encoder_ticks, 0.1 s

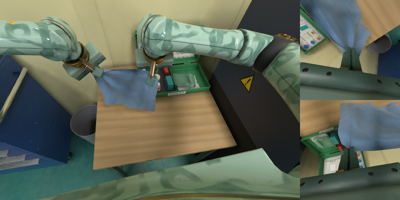R joints 77 29 -77 112 96 -121 -55, 475 -99 319, 40 -5 -91, 11 99 0, 2. L joints 108 33 -115 108 93 -62 -56, 501 95 318, 37 -22 -91, -37 86 -36, 2. Torso joints 441. Base. Head -11 56. Camera 105 -14 685, 55 -11 -83, -20 -98 0
2924,2373,1167,3322,3139,674,1423,2,3272,2423,744,3279,3107,1343,1412,2,441,0,0,2048,1918,2687

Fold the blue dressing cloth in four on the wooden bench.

2924,2374,1167,3321,3139,673,1421,5,3273,2423,743,3279,3106,1342,1417,4,441,0,0,2048,1919,2687
